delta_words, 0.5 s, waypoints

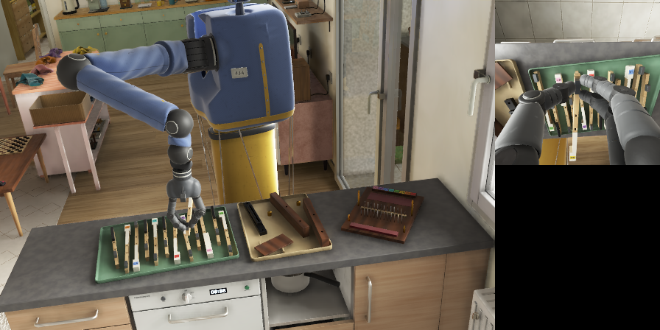R -282 958 1484, -5 100 0, -100 -5 -3, 4, tips 0 -14 176, 15 13 177, -15 14 178. Base. Camera 1131, -4 45 89, 100 8 0

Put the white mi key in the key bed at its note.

R right 201 away 27 cw 9 close 4t500527485i500478490m500478490 B500500500
